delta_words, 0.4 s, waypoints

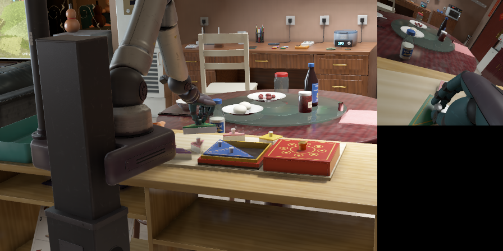R 15 517 2023, -4 94 33, 69 -21 69, 6, tips 15 36 124, 24 56 126, 6 57 124, -10 42 57, -22 41 52. Base. Camera 639, -1 26 97, 100 5 0

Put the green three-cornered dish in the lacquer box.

R right 104 up 2 near 43 cw 31 tipright 1 close 6t502511497i499493498m500496498r500500500l500501500 B500500500
